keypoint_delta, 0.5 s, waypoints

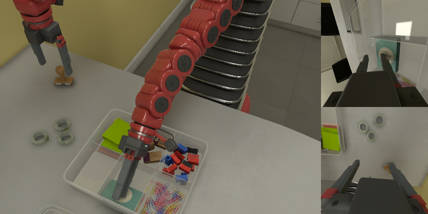R -286 547 614, 0 100 0, -90 0 43, 80. L -93 681 305, -34 57 -75, 24 82 52, 32. Camera 736, 1 76 65, 100 -1 0

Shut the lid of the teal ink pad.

R500499501 L501525502497498497496489495
